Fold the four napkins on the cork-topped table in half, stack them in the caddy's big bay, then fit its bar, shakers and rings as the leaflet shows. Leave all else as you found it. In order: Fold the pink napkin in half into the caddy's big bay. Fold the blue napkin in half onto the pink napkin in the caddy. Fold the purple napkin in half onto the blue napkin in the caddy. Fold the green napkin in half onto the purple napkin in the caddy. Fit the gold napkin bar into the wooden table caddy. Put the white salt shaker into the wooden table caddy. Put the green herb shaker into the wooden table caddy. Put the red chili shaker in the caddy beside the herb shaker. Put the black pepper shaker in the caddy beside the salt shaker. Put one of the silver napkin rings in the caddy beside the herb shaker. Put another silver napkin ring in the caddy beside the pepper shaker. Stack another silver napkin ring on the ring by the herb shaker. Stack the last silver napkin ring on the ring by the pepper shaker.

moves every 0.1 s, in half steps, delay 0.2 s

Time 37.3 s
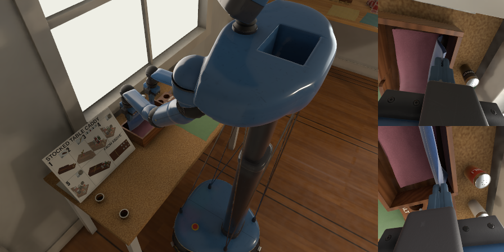C547 R440794574489599508417487554002e516727532 L412794531489599507417487555002e466719465

R518520488497500497500 L518520488499500497500
R520522489497500497500 L518520488497500497500
R520522489497500497500 L518520488498500495500
R518520488 L520520487
R519520486499500497500 L520520487497500497500
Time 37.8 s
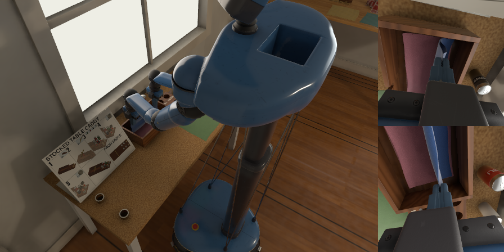C547 R445799570492600505417490555002e519729530 L417799527492600505417490555002e469722462

R520520487497500497500 L518520488497500497500
R518520488497500497500 L517520490499500497500
R518522488497500497500 L518522488499500497500
R517522490499500497500 L517522490497500497500
R515520489499500497500 L515520489
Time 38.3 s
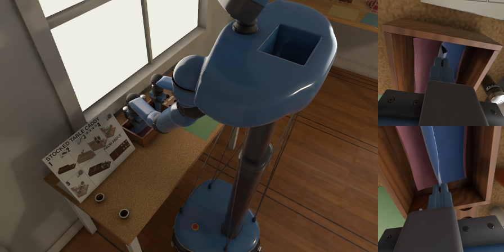C547 R450805567495600503417494555002e522731528 L422805524495600504417494555002e471725460

R514518491499500497500 L514518491499500497500
R514518491 L514518491
R514518491499500497500 L514518491
R514518491 L515520489499500497500
R514520491499500497500 L514520491
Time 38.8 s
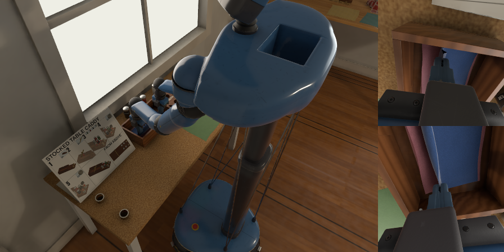C547 R455811564497600502417497555002e525732527 L426811521497600502417497555002e472726459

R515520489 L514518491498500499500
R513516490498500499500 L514518491498500499500
R512514492498500499500 L512516492499500497500
R509512495 L509512495
R506510496 L504508495
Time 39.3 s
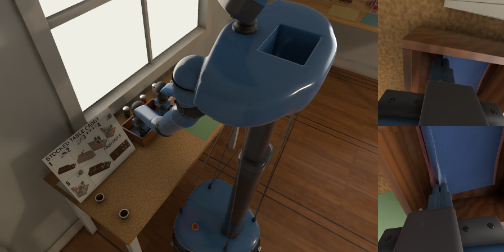C547 R458816562499600501416499555002e526733526 L430816519499600501417499555002e474727458

L503504497
hold
hold
R500500500
hold
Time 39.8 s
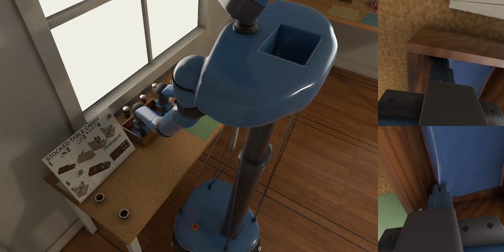C547 R460818561499600500416499555002e527734525 L432818518500600501417499555002e474727458

R500500500498500499515 L501502498500500500515
hold
hold
hold
hold
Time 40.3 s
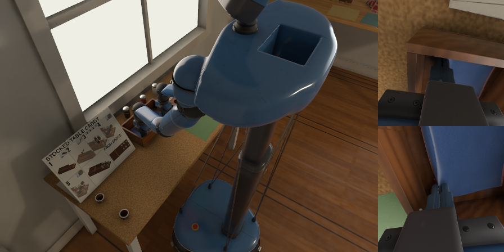C547 R460818561500600500416500555017e527734526 L432818518500600501417499555002e474728458

hold
hold
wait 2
R500494500 L500494500
R501488498 L500490500
R503484499501500498500 L501484498498500499500
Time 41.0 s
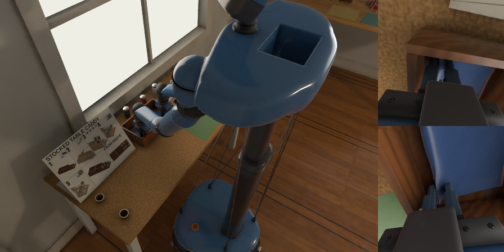C547 R460818561500600500416500555017e527734526 L432818518500600501417499555017e474728458

R503478499 L503478499
R501470498 L503472499
R501464498 L503466499
R500450500 L500450500
R500436500 L500438500
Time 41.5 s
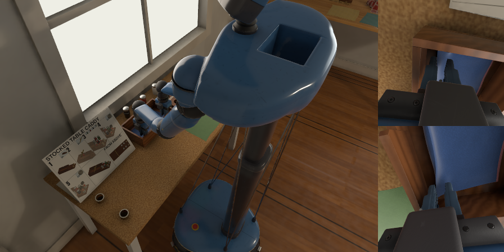C547 R460813561500600500417500555017e529735525 L432813518500600500417500555017e476729456

R500436500 L500436500
R500444500 L501444498
R500456500 L500456500
R500470500 L500468500
R500484500 L500484500
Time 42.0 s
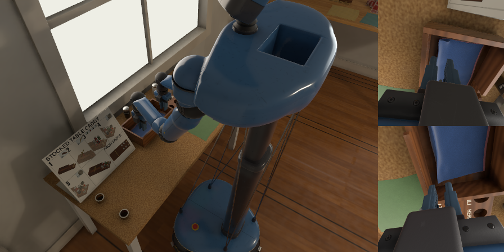C547 R460797561500600500417500555017e531736523 L432797518500600500417500555017e478731452

hold
hold
hold
B500498500
B500493500
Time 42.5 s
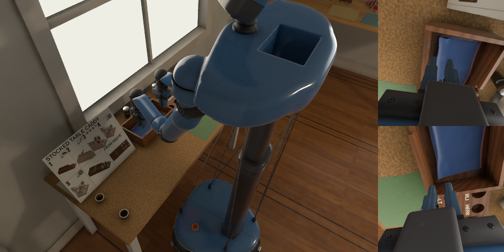C547 R460793561500600500417500555017e531736523 L432793518500600500417500555017e478731452

B500486500
B500478500
B500471500
B500464499
B500458499
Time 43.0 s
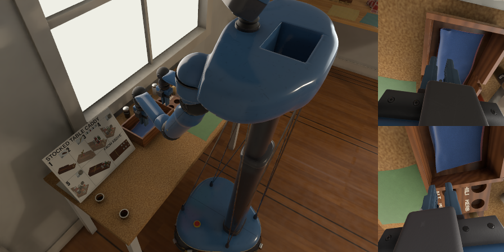C547 R464792566501600500416500555017e534736528 L436793524500600500417500555017e481731457

B500454499
B500450499
B500446499
B500443500
B500442500
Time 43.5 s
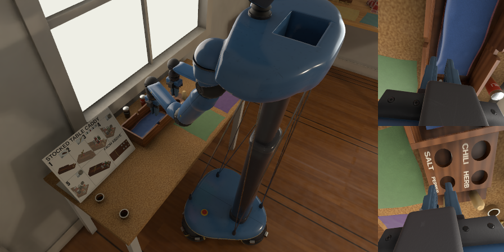C547 R478793589501600500417500555017e547736549 L450793546500600500417500555017e494731478

B500441499
B500441499
B500443499
B500445499
B500448499
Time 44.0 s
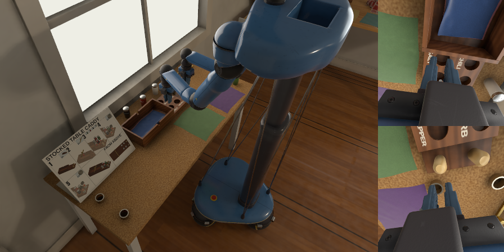C547 R496793617500600500417500556017e565736576 L468793574500600500417500556017e512731505

B500452499
B500458499
B500463500
B500469500
B500476500
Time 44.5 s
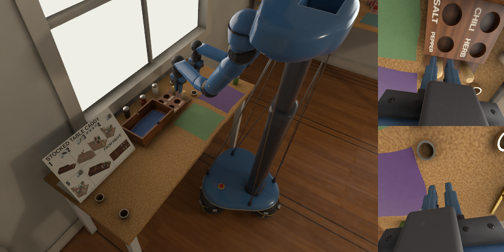C547 R512793640500600500417500556017e581736600 L483793597500600499417500556017e527731529

B500483500
B500490500
hold
hold
R515500495500500500503 L514502497500500500503
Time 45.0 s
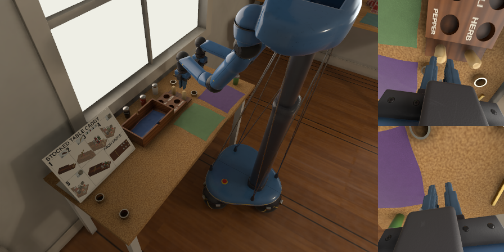C547 R517793648500600500417500556017e587736610 L489793605500600499417500556017e534731539

R536502497500500500507 L533504498500500500507
R558506500500502500500 L556504499500502500500
R574508499500502500506 L572506499500502500509
R581510496500502500500 L578508499
R582512494500502500505 L579510497502502501504
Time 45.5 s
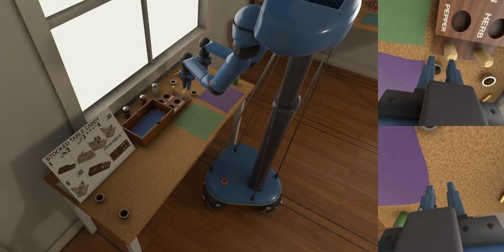C547 R526794647500600500417500556029e593738607 L497794605500600500418500557030e538733537

R581516492 L577516492
R580522489500502500503 L575522491501502498504
R578528488 L575526491
R576530487501502498503 L575530491500502500503
R576532487501504498500 L575532489500504500500
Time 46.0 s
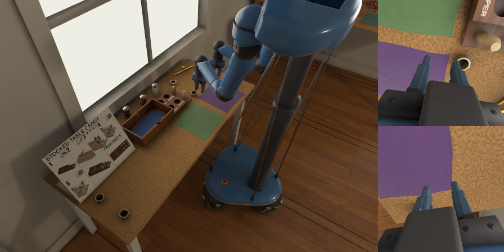C547 R549798645500600500418500558038e611742598 L519799603500600500418500558038e548738529

R576534487500504500503 L574532489501504498503
R570536487 L565536489
R558540489 L555540492
R537544493 L535544493
R517546496 L516546498
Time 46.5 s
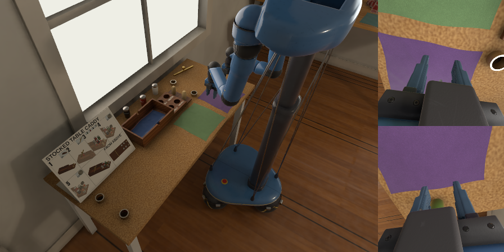C547 R570808642500600500420500560044e625742586 L539808601500600500420500560044e554740523

R504544500 L504544500
R499540502 L499538502
R499530502 L499530502
R500520500 L501520498
R501510498 L501510498
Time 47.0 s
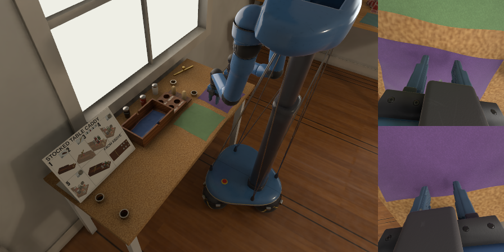C547 R573820641500600500420500560044e626742585 L542820600500600500420500560044e555740524

hold
hold
hold
hold
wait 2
L502500501
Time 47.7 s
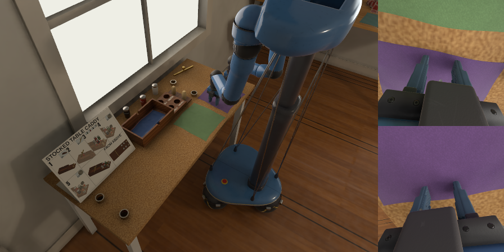C547 R573822641500600500420500560044e626742585 L542822600500600501420500560044e555740524

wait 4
R500502500 L500502500
R500504500 L500504500
R500504500 L500506500
R500504500 L500506500
R500504500 L500504500
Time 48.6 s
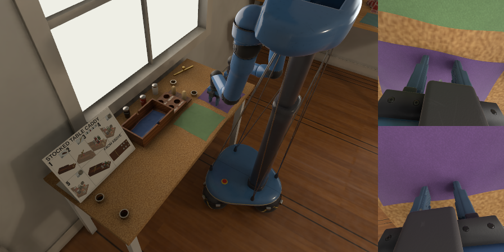C547 R573823641500600500420500560044e625742585 L543823600500600501420500560044e555740525

R501504498 L500506500
R500504500
R502506501
L500504500
R500504500500502500493 L500504500500500500492
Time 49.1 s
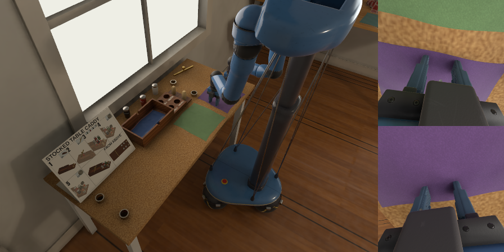C547 R573823641500600500420500560044e625742585 L543823600500600501420500560044e555740525

hold
R503504499500500500500 L500506500
hold
R500504500
L498504499
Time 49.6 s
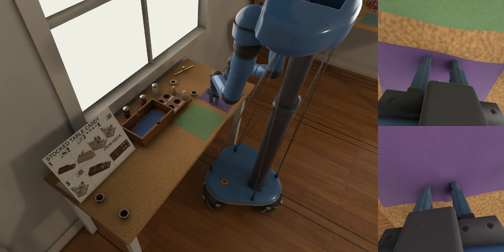C547 R573823641500600500420500560037e625742585 L543823600500600500420500560036e555740525

R500504500500500500494 L498504499500502500494
hold
L500506500
hold
R500506500500500500494 L501506498500500500494
hold
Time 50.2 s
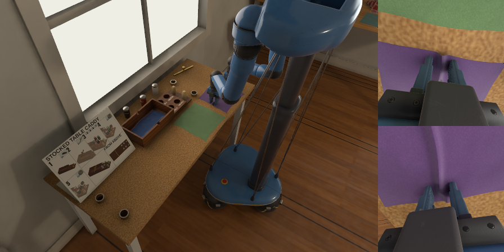C547 R573823641500600501420500560031e625742585 L542823600500600500420500560031e555740526

R500504500
hold
R500504500500500500494 L500506500500500500494
hold
hold
L498504499
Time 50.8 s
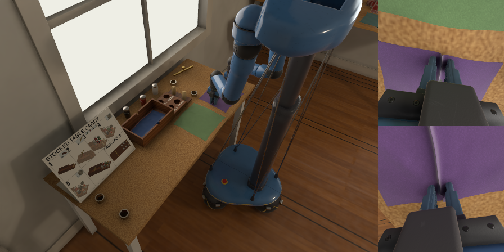C547 R573823641500600501420500560019e626742585 L543823600500600500420500560019e555740526

R500504500500500500493 L498504499500500500493
L501506498
L501506498
hold
R500506500499500502494 L501506498500500500494
R500506500499500502494 L501506498500500500494
R499504502 L498506499500500500495
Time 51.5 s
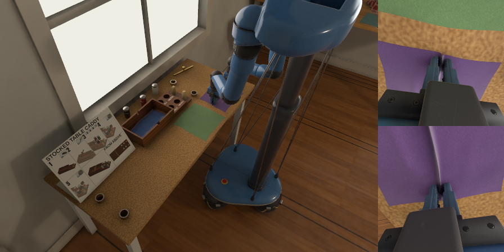C547 R573823641500600501420500560006e626742585 L543823600500600500420500560006e555740525

hold
R499504502498500499495
hold
hold
hold
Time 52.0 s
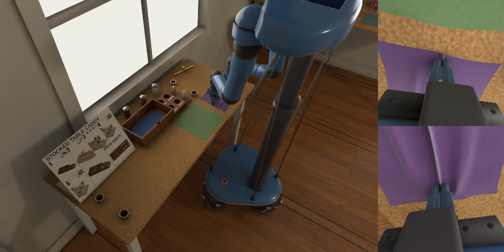C547 R573823641500600500420500560005e625742585 L543823600500600500420500560002e555740526

hold
R500506500
hold
R502504501
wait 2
R500494500 L499496497
R500482500 L499484497
R502468501 L500468500
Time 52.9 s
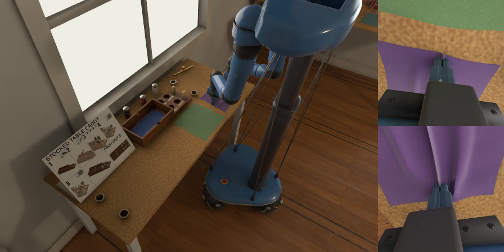C547 R573823641500600500420500560002e625742585 L543823600500600500420500560002e555740526

R502458501 L500458500
R500454500 L501454498498498499500
R500452500 L499452497
R500452500 L498450499
R500452500 L500452500
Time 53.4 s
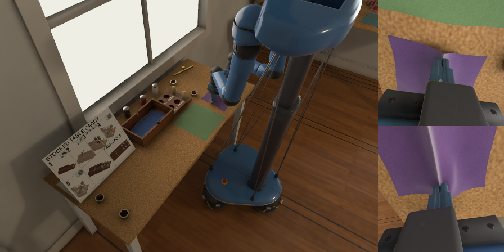C547 R573814641500600500420500560002e627742584 L543814600500600500420500560002e555740523

R500452500 L500452500
R498452499 L497452497
R491454494 L490454492
R483456489 L484456487
R473460482 L474460479
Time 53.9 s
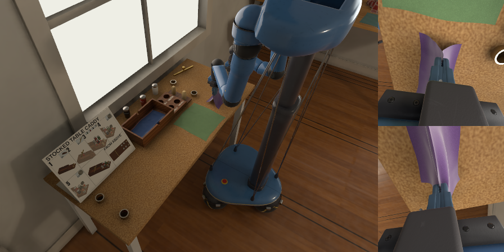C547 R573801641500600500420500560002e628741583 L542801600500600500420500560002e556741521

R462462476502500501500 L466464473
R454466469 L457466468501498503500
R450470465501498503500 L451470461
R446474463501496503500 L450476458501498503500
R445478461 L449478460501496503500
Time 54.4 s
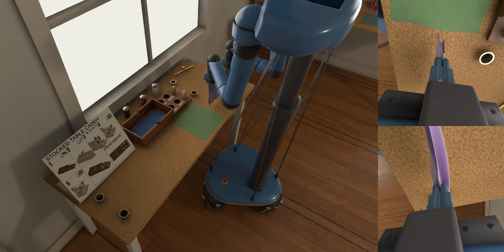C547 R565789635500600501420499560002e627742586 L534789594500600501419499559002e555741517

R445480461501498503500 L447480459
R442480462 L447480459499498504500
R442480462 L448480458499498504500
R445482461501498503500 L448480458501498503500
R445482461 L447480459501498503500
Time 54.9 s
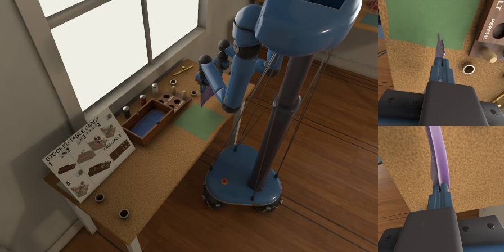C547 R548782623497600502418497558002e620742592 L518782581498600502418497557002e555742510

R445480461501498503500 L447480459
R444480462 L448480458500498504500
R444480462500498500500 L447478459
R448482464502498501500 L453482462499498502500
R454484469501498503500 L458484466499496502500
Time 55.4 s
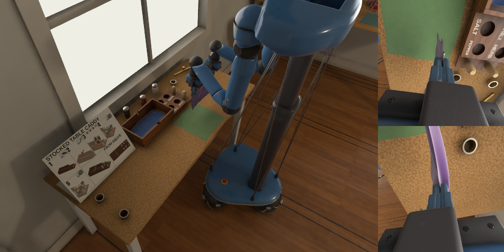C547 R534777613496600503418494556002e611742595 L505777571496600504417495556002e554742509

R465488475 L467486474
R474492483 L477490482
R489496491 L489494491499500502500
L497498497
hold
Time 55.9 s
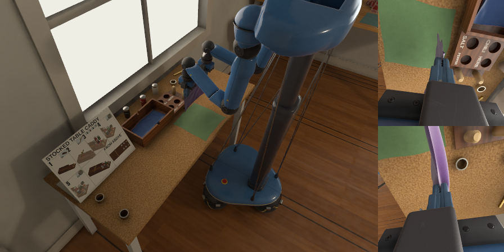C547 R523773606494600504417493555002e601741595 L495773563495600504416494554002e552742509

hold
hold
hold
B500501500
B500506500
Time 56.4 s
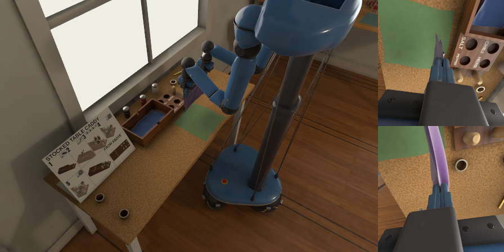C547 R522773605494600504417493555002e601741595 L494773562495600503416494555002e552742509

B500516500
B500526500
R494498493 B500534500
B500540500
B500546500
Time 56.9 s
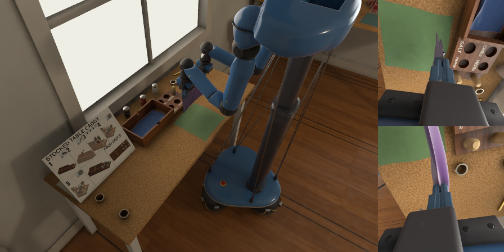C547 R520773601494600503417493555002e597741590 L492773558494600503416494555002e549742504

B500551500
B500553500
B499553500
B499553500
B500552501
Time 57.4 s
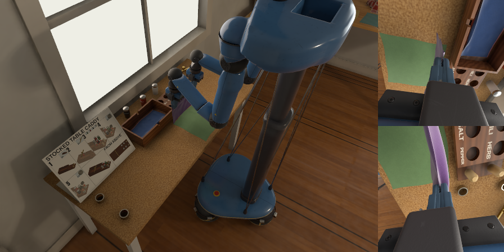C547 R504773578494600504417493555002e583741568 L476773535495600503416494554002e534742482

B500548501
B500542500
B500535500
B500527500
B500518500
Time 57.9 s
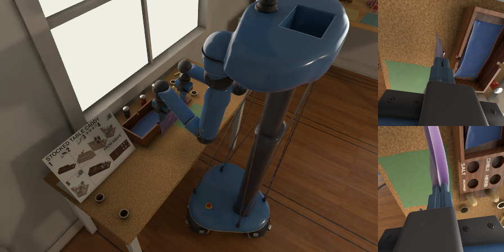C547 R489773554495600504417493555002e568741544 L461773511495600504416494554002e519742458

B500509500
hold
hold
hold
hold
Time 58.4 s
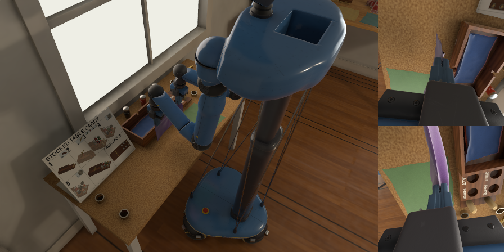C547 R484773547495600504417493555002e563741537 L456773504495600504416494554002e515742451

hold
R488498504 L488500504
R478498513502500501500 L476498512502500501500
R466498521501500503500 L466498521501500503500
R455500527501500503500 L455498527500500504500
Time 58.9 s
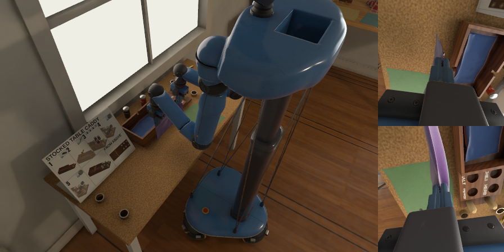C547 R483773548494600504417493555002e562741537 L456773505495600504416494554002e514742452

R449498529503500503500 L449498529501500503500
R447498530503500503500 L447498530503500503500
R447498530503498503500 L445498530502500505500
R448498529503498503500 L448498529502500505500
R449504529502500505500 L449502529502500505500
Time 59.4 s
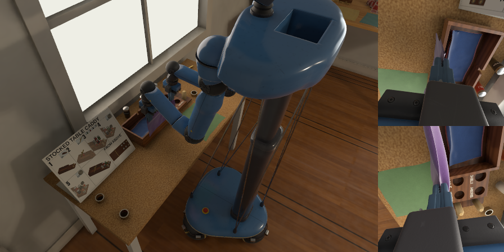C547 R471773555492600505417491555002e551738540 L443773512493600505417491554002e505740459

R451510530502500505500 L451510530502500505500
R454518529502500505500 L453516531505500504500
R457522528502500505500 L456522530505500504500
R458526529504500506500 L457526526502500505500
R459526527 L460528525502500505500
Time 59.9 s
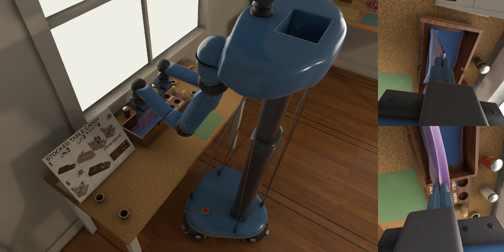C547 R457775563489599507417487554002e540733543 L429775520489599507417487554002e495736467

R459526527503500503500 L459526527504500506500
R459526527504500506500 L459524527504500506500
R464524526 L462522524
R467518523 L465518523503500503500
R468512521501500503500 L468514521
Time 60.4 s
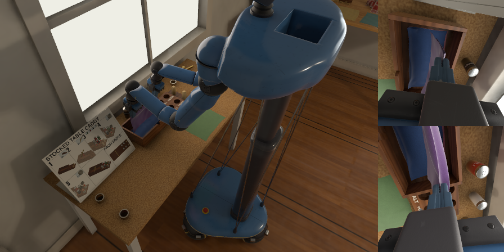C547 R445783571485598510417482553002e532728547 L417783528485598510418482554002e488732472

R468510520 L470512520501500503500
R470510520501500503500 L470510520
R471510519 L470510520501500503500
R477512514502500501500 L477510514
R486512509 L486512509
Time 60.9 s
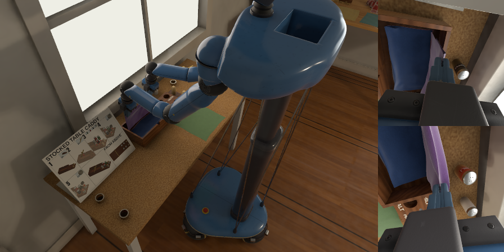C547 R436787577483598510418480553002e522720551 L408787534483598511418480554002e480726478

R494514504 L494514504
R502514501 L503514499
R511512494 L509512493500500500500
R515510489 L515510489
R520510487499500497500 L520508487499500497500
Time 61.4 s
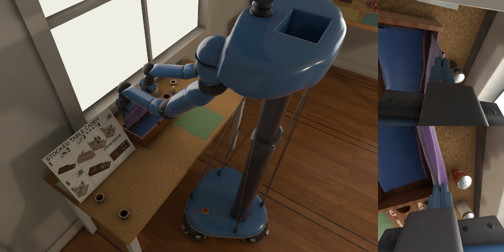C547 R432791579483598511418480553002e517715552 L404791536483598511418479554002e477723481

R523508486 L523508486
R523508486499500497500 L521508485499500497500
R520508487 L520508487
R520510487497502497500 L520510487496500499500
R523514486 L520514487497500497500
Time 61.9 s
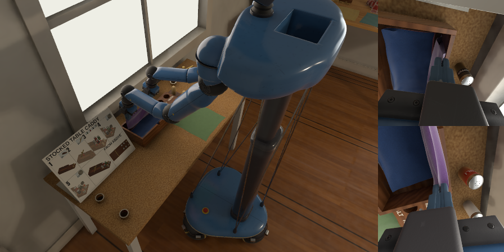C547 R437794576484598510417481553002e523721550 L409794533484598511418481554002e481727477

R520516487499500497500 L521516485497500497500
R520518487497498497500 L519516486499500497500
L512510492
R503502499
L500500500498500499500
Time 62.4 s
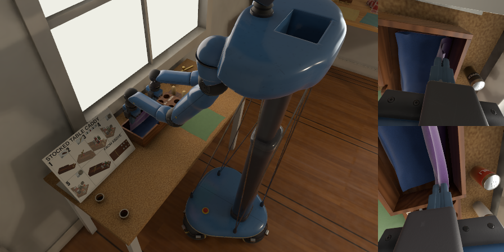C547 R443798572487599508417485554002e527724548 L415798529487599509417484554002e485730475

hold
hold
hold
hold
R501498498 L499498497
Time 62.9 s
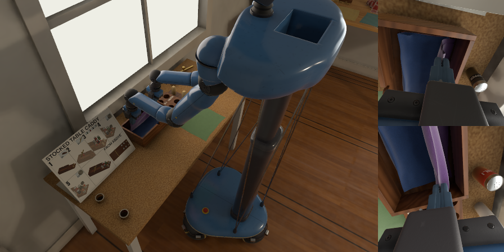C547 R443799572487599508417485554002e527724548 L416798529488599508417485554002e485730475

R501498498 L500498496
hold
hold
hold
R509508493501502498500 L507508494
R519518486500502496500 L515518489499500497500
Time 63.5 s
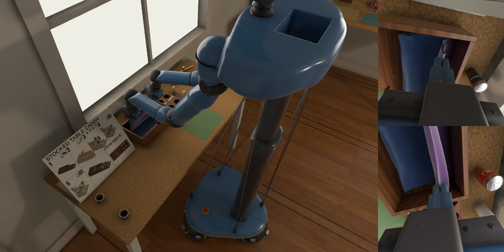C547 R443798571487599508417485554002e527724548 L416798528488599508417485554002e485730474

R521520485500500496500 L519522486
R520518487500500496500 L519520484499500497500
R520520489497502497500 L521520485497500497500
R520520489497500497500 L518518488497498497500
R519520490497500497500 L518520488497498497500
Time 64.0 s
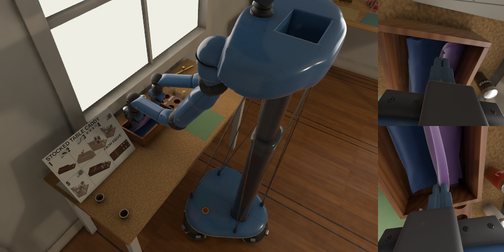C547 R448803568491599507417488555002e529726547 L420803525490599507417488555002e487732472

R517518490 L518520488497500497500
R517516490499500497500 L517518490
R518516488500500496500 L515516489499500497500
R518518488 L515516489499500497500
R515518489499500497500 L518518488497500497500
